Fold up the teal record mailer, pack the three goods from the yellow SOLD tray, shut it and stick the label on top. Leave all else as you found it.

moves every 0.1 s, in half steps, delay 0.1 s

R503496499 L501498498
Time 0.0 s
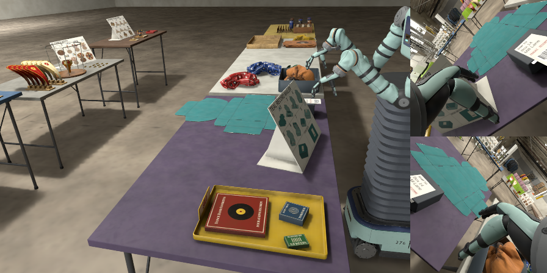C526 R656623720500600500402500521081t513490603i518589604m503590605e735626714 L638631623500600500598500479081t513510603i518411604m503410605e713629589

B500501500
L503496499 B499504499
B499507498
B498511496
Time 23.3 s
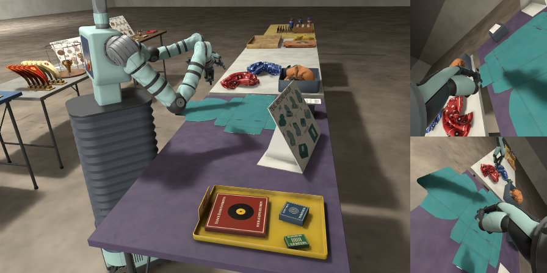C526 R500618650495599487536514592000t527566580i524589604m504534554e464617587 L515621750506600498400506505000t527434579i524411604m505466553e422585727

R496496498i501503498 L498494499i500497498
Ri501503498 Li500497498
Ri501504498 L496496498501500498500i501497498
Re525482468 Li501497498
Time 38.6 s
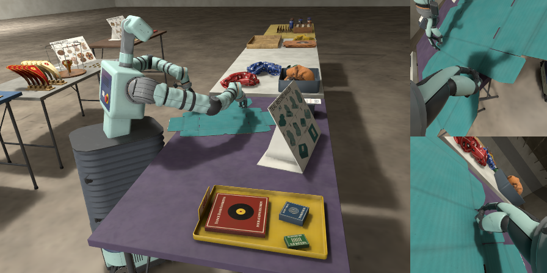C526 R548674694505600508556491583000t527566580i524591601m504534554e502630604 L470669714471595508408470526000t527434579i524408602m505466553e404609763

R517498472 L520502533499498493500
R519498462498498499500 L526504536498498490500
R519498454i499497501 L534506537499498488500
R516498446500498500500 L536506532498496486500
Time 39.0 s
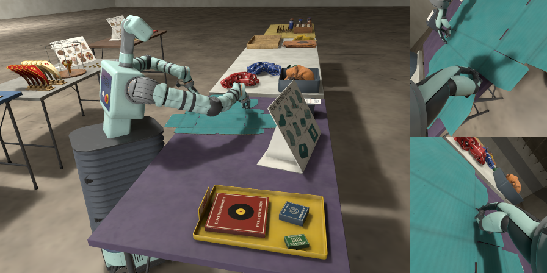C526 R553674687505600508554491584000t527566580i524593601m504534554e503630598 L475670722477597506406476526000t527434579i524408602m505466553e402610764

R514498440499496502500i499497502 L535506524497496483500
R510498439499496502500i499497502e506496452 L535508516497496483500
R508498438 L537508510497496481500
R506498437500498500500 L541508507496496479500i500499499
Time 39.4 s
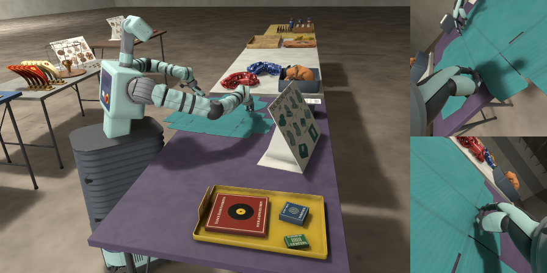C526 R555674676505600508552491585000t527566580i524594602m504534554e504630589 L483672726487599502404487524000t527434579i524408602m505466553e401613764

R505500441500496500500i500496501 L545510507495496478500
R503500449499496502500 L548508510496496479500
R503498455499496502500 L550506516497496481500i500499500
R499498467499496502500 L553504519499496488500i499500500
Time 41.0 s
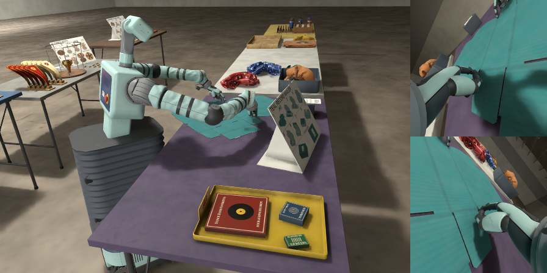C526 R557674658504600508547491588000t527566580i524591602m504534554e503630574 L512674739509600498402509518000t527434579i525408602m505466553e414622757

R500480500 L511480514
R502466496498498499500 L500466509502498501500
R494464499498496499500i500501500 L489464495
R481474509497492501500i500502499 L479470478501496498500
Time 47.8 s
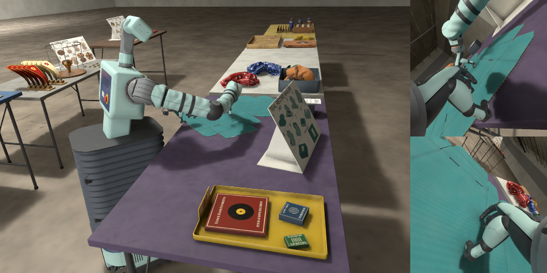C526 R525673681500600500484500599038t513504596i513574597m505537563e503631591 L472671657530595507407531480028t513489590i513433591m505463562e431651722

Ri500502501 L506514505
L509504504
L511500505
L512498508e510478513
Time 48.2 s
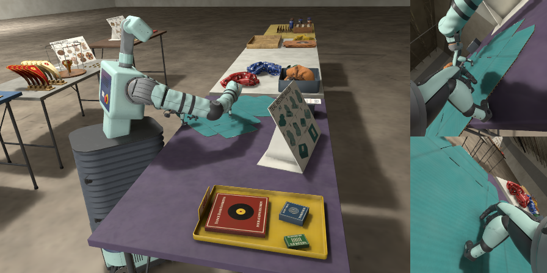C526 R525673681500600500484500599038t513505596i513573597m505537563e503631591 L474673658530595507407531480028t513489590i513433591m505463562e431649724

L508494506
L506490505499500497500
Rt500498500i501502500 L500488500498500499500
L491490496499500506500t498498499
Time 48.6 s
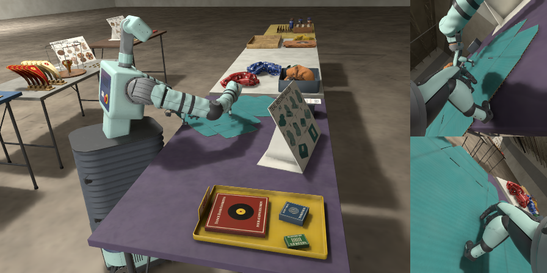C526 R525673681500600500484500599038t512505596i512574597m505537563e503631591 L475672658531595506407531480030t514491591i513433591m505463562e432647725

L487500494500502511500t498498499
L492512494497500512500t500499500
Ri500502500 L498514499498500510500
L506506505t501501500
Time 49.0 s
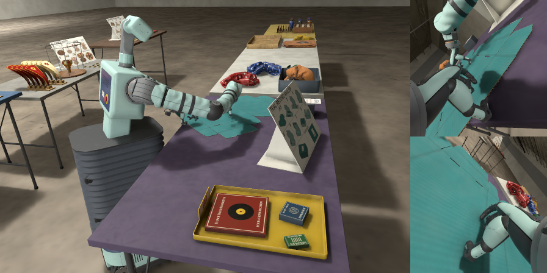C526 R525673681500600500484500599039t513504596i513574597m505537563e503631591 L473674657523597505405524480028t513488590i513433591m505463562e431649723

L510500507499500502500t500501500
Ri500502501 L513498506
L509494504501500494500e507486508
L503488503505500480500e504492506
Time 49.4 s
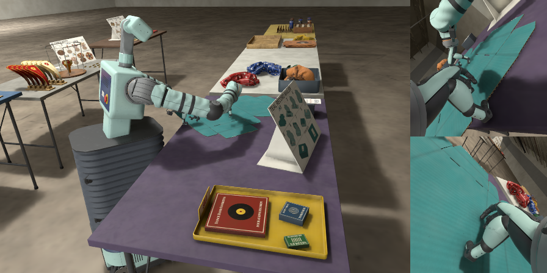C526 R525673681500600500484500599039t512504595i513574596m505537563e503631591 L475674658522597504405522480029t513490591i513433591m505463562e432647725

Rt500498502 L499484502507500470500e499502502
Rt501499502 L497484501507500466500e498504499
L496484500507500466500t499498499e498504499
L496482500507500466500t499497499e499502497
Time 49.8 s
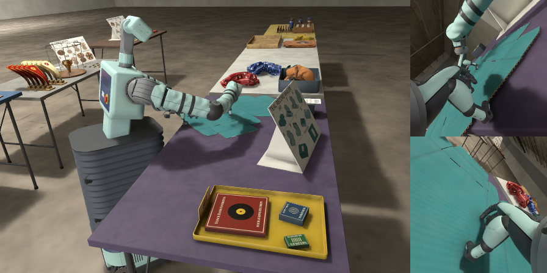C526 R525673681500600500484500599039t512504596i513575597m505537563e503631591 L475671658545589509413546482030t514491591i513433591m505463562e431648724

Ri500501501 L496482500507500466500e497506497
L496482500507500466500t498497499e491512496
L496480500507500464500e488514497
R498514499502502501500 L497476503507500464500t498497499e487512499
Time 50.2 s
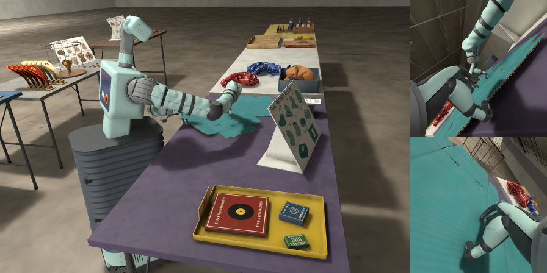C526 R525673681501600500484500599039t512504596i513575597m505537563e503631591 L474667658564576513426565484029t513490591i513433591m505463562e430650724

R497516501t502499501 L502472505505500474500
Ri500501500 L510470507501500487500
Rt503499501 L519468511
L527466514
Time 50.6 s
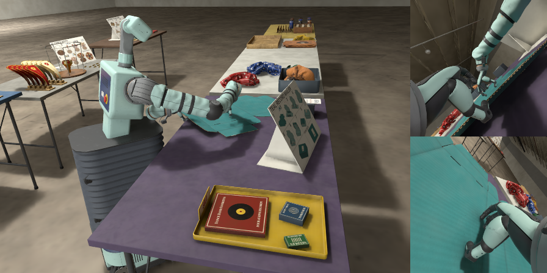C526 R525673681501600500485500599039t511504596i512575597m505537563e503631592 L475661659574565515436576486029t513490591i513433591m505463562e429650724

R498516499i501500500 L535468516500498504500
Rt504499501 L538472517497500516500t499497499
Ri501500500 L541476521495500526500e519460522
L548482524493500530500e520452524
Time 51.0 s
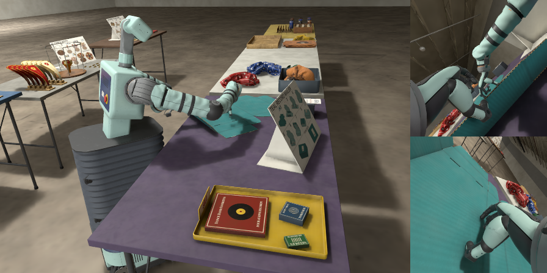C526 R525673681501600500485500599039t512504596i513575597m505537563e503631591 L483656663566574514428567485027t513488590i513433591m505463562e432644727

Rt504499501 L550488525493500530500e518452523
L547496523494500532500t499500500e515454520
L542502519493500534500e515458515
Ri501499500 L538504517492500533500
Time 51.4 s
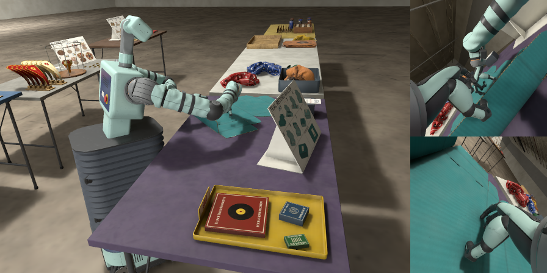C526 R525673681501600500485500599039t512504596i513575596m505537563e503631591 L492656667546588510414547482027t512488590i513433591m505463562e436635731

Rt505499501 L540512518492500532500
L544520520492502532500t500501500
L545526522493502525500
Ri500499501 L542532523494500517500
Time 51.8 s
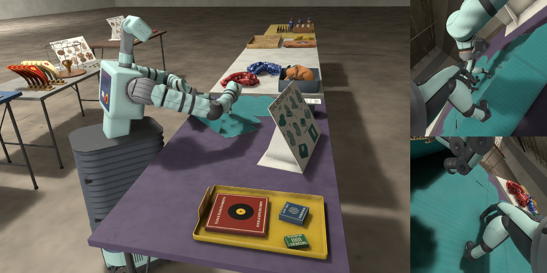C526 R525673681501600500485500599039t512504596i513575596m505537563e503631591 L499659670526596505406527480027t512488590i513433591m505463562e438630732

L532528517498500510500t501501500
L516514509
hold
R498514499499500502500t506499501
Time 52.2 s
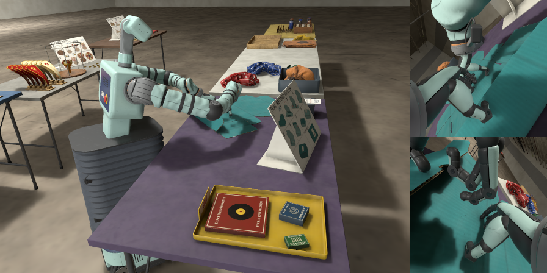C526 R525673681501600501485500599039t512504596i513575597m505537563e503631591 L504663673520598504404520480029t513490591i513433591m505463562e438629733

hold
hold
Ri500498501 L489494495499500502500t500498500e504492502
L473480486500500504500
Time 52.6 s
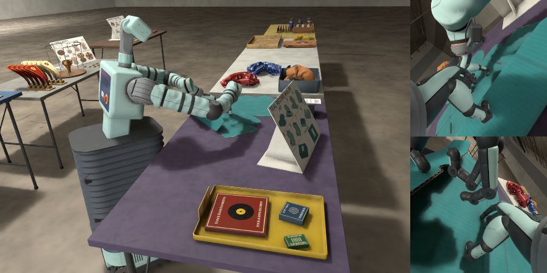C526 R525673681501600500484500599039t512504596i513574597m505537563e503631592 L503662672518598503404519480028t513489590i513433591m505463562e438628733

Rt506500501 L461476480
Rt506500501 L453478477499500502500
L452488476
L456496476500500500500t499500500
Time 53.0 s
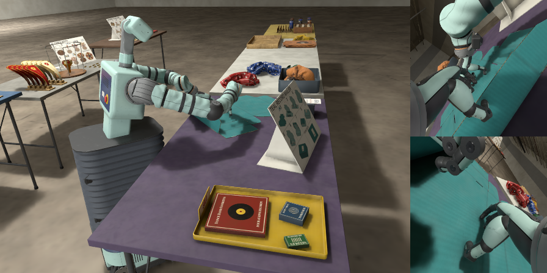C526 R525673681501600500484500599039t513504596i513574597m505537563e503631591 L494658668517599503404517480028t513488591i513433591m505463562e439628732

L461500478
L468502483
L482502492t500501500
R496514498t506501501
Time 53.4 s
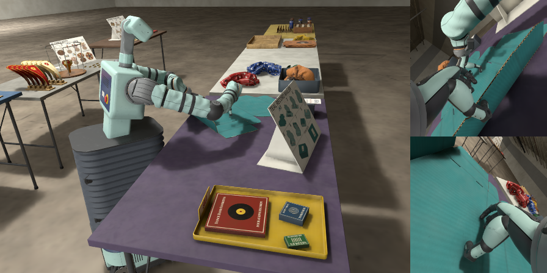C526 R525673681500600500484500599039t513504596i513574597m505537563e503631591 L487659664517598503404517480028t513489591i513433591m505463562e439630730

L498498499
hold
hold
R497500497t503503498i500497497 L495470502498504504500
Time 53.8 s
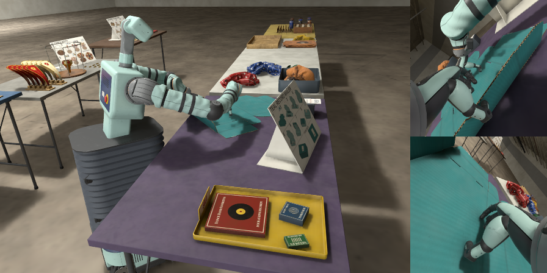C526 R525673681500600500484500599039t513504596i513574597m505537563e503631591 L487659664517599503404517480029t513489591i513433591m505463562e440630730

R498486495t501505495i500495494 L493444506498508505500
R501478494502502501500 L493452515500514504500
R503478493t498504497i500497498 L496472529502518501500
R509482489504504500500t499506499i500496500m500500499 L503482558502522496500
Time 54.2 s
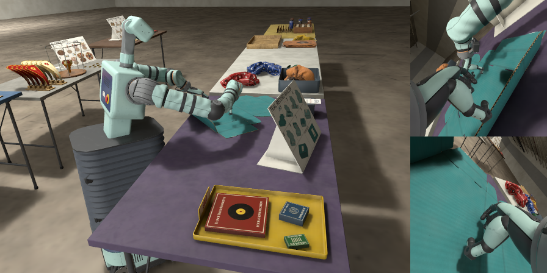C526 R526671680500600501485499599032t514509591i513569591m505537563e504630590 L486651667514599502402514488029t513489591i513433591m505463562e440625733

R515486485507506499500t500515497i502487496m500500497 L513488585501526494500
R523488482509506500500t500500499i500500499m500500499 L519492599499528493500
R528490477510508502500t500496500i500504501m500500501 L522494604499526493500
R532490473513510501500 L523498600499524493500
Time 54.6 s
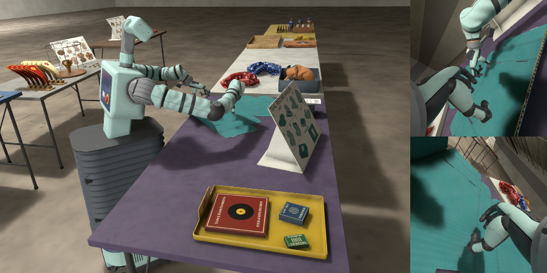C526 R531668676500600507490493599024t513514590i513565591m505537562e504630585 L491649688519598498402519509029t513489591i513433591m505463562e420625753

R538488469515510500500 L524500594499524493500
R541490466515510500500 L525506590501522494500
R542492464513512501500 L528514589498520495500
R542494464513512501500 L533520589498518495500
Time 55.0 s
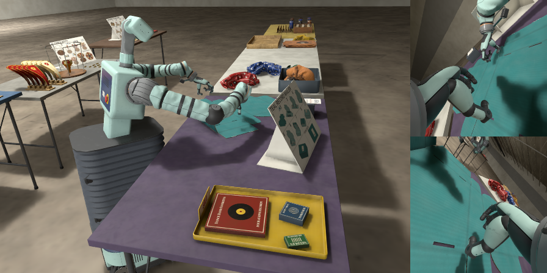C526 R539666670500599517497483598028t513512591i514567592m505537562e503631580 L496650706522597494405523523029t513489591i513433591m505463562e408623759

R542494464513510499500 L533524589499518493500
R540492463513510499500 L530528586499516493500
R539494463511510500500 L529528581498516495500
R536496464507508499500 L527530578500514496500
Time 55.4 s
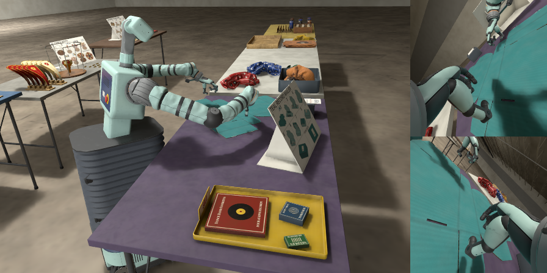C526 R549665663501596527505473596028t513511591i514567592m505537563e501633574 L503656725525596489410527535029t513489591i513433591m505463562e402623762

R533498466504508500500 L523530572500512496500
R532504464504506500500 L519534565500510496500
R530510463503506499500 L517536560502510496500
R526514466503504499500 L514534552501508498500
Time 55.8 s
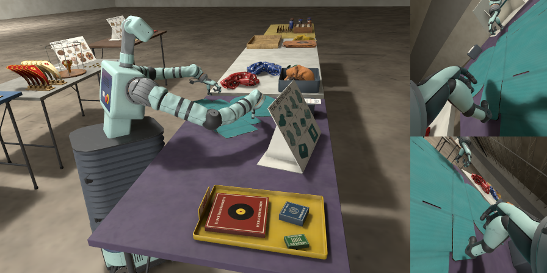C526 R557666655503595530510470595028t513511591i514567592m505537563e501634572 L509663741527595485415530543029t513489591i513433591m505463562e405627760

R522512470503504499500 L512528542501506498500
R513508482 L506516525501504498500
R503500493 L500504509
hold
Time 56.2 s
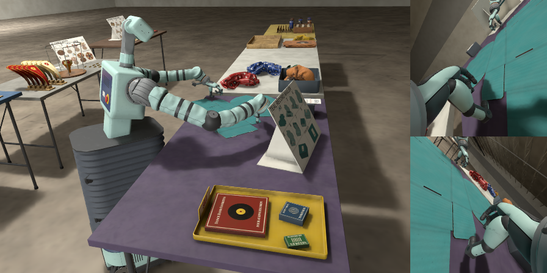C526 R561668650504595531512468594028t513511591i514567592m505537563e500635571 L511669749527595484417531546029t513489591i513433591m505463562e410632756

hold
hold
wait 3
L496496498
hold
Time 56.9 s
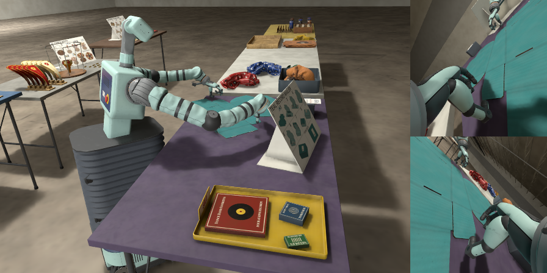C526 R561668650504595531512469594028t513511591i514567592m505537563e500635571 L511669749527595484417531546029t513489591i513433591m505463562e409632756

hold
L497498497
hold
R498498499 L498498499
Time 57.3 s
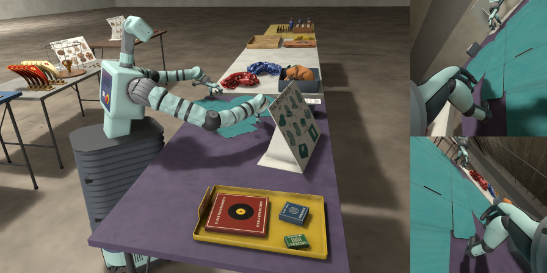C526 R561668650504595531512469594028t513511591i514567592m505537563e500635571 L511669749527595484417531546029t513489591i513433591m505463562e409632756

R500508500 L501508498
R502520501 L503518497
R502522501 L505520498502500501500
R500518500497500501500 L504516495
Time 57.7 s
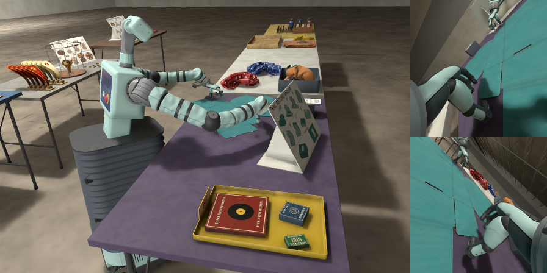C526 R562672650504595531512468594028t513511591i514567592m505537563e500636573 L512672749527595484417531546029t513489591i513433591m505463562e410633755

R497508503e503496512 L503506493
R492500507e502496510 L503500488
R492500512i499500500e502500510 L506500487
R492498512t500499500 L506500487t501500500
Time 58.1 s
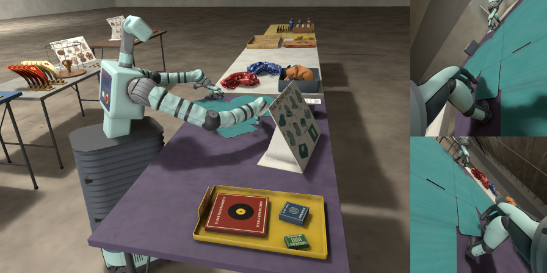C526 R561673652504595530512470595028t513512591i513567592m505537563e500636574 L513673747527595485417530546029t512489591i513433591m505463562e412634753

R494492508503500499500 L502494490499500497500
R497486503504500500500 L500488496
R501486494500500500500t502501500 L496486505501500503500
R503492488491500500500 L491492511503500508500t502498500
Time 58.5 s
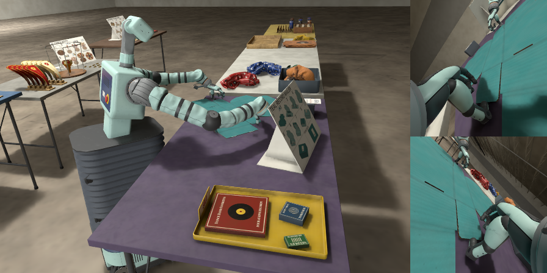C526 R561672652504595530512469594029t512510591i513567592m505537563e500635573 L514672747526595485417530547029t513490591i513433591m505463562e412633754

R503506488487500501500 L491506509507500510500t501499500
R501516494488500501500 L496514505507500510500
R498510504493500501500 L502510496504500506500
R493504510 L502504490t499500500
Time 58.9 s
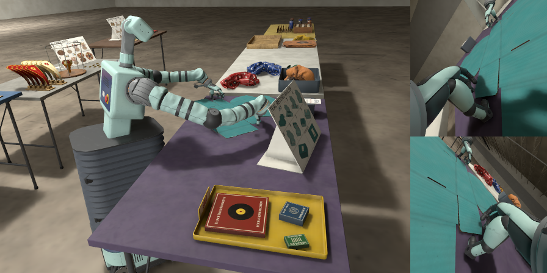C526 R562674651503597523512477597028t513511591i513567592m505537563e501634575 L513674748520597489415523548028t513489591i513433591m505463562e414631753

R492502514 L505502485
R492500514502500501500 L507500485t500501500
R494492508512500499500 L504492491494500489500
R495484502526500496500 L498482495486500478500
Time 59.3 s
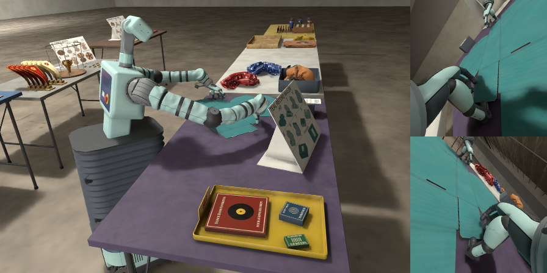C526 R561673653503597525512475596029t512510591i513567592m505537563e501635576 L514673746522597488416525547029t511490591i513433591m505463562e414632753

R495474498533500495500 L495474498483500470500t502499500
R493466497535500496500 L493468497483500468500t503499499
R492466499529502498500t501502499 L494466495485500474500t503498499
R492468503523502497500t502502499 L499468493488500482500t503499499
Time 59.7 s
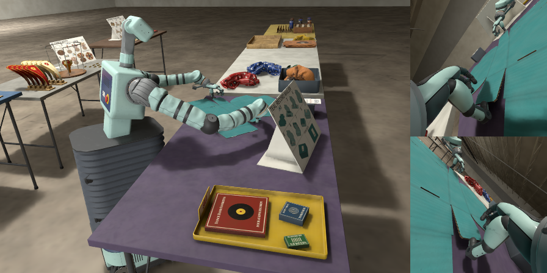C526 R560668653505589545511455589029t512510591i513567592m505537563e498639572 L514669746539589478422545544029t512490591i513433591m505463562e409637753

R492468507514500498500 L502468490492500488500t503499499
R492470512507500499500 L504468486
R491468516t503501499 L506468483
R487468520 L510468478e509484504
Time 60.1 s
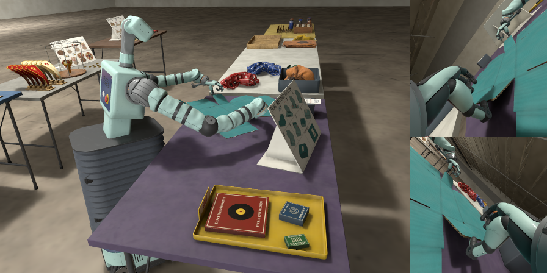C526 R560662654507585552511448585028t512511590i513567592m505537563e497640570 L514662744545586475426552542028t512489590i513433591m505463562e407639754

R486468527502500501500 L512468473e512484503
R483470532t504500500 L515470467t503500500e514488498
R480470539t503499500 L520470461e520488496
R474468543 L520468454499498497500e522486495
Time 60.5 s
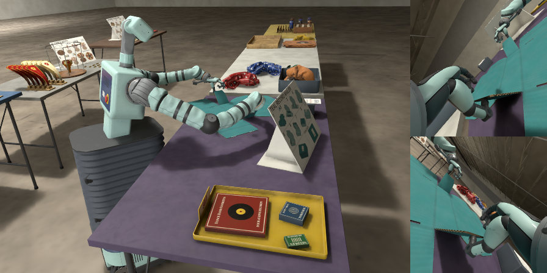C526 R556655662507585552511448584027t515512590i513567592m505537563e499638571 L518655737545585474426552542028t515488590i513433591m505463562e410634755

R471476546t500499500 L521474448
R471482551500500500500 L522482446500500500500t499500500
R475494550493504501500t499499500 L525494450503496508500
R481502548484510502500 L529502456507490514500t499501500
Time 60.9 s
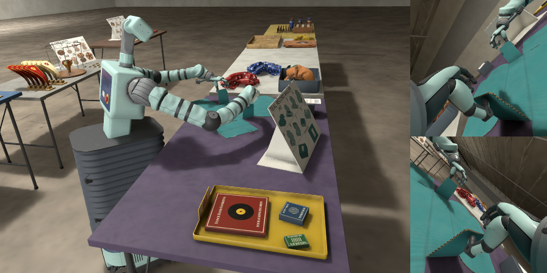C526 R551652673507586550512449585028t515511590i513567592m505537563e500636576 L524652726544586476424550541028t514488590i513433591m505463562e415631753

R484510545476514505500t499499500e521462531 L526508461511486520500t499501500
R486514542473516506500e520458538 L522514466513484525500
R486520537473518506500t499500500 L521520468513480525500t499500500
R484526535473522507500 L521526468511478525500
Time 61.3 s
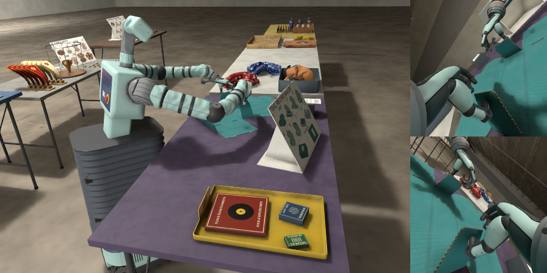C526 R548655681508594534523465591029t514510591i513567592m505537563e504629580 L529655719532594486414535536029t513489591i513433591m505463562e422624751

R485536533474524508500t499500500 L518536469509476524500
R490540528479524508500 L516540474508476521500
R491542525484522506500 L514542478505478518500
R492540518490516502500 L508540482502482510500
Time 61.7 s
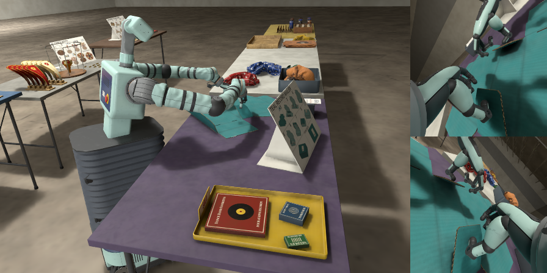C526 R546664687506599516540483590029t513511591i513567592m505537563e505626590 L533664714517598496404517522029t513489590i513433591m505463562e432621744

R492528512496508500500 L504530486500490504500
R493516506 L501518492
R495506502t500501500 L498506495
L496500498
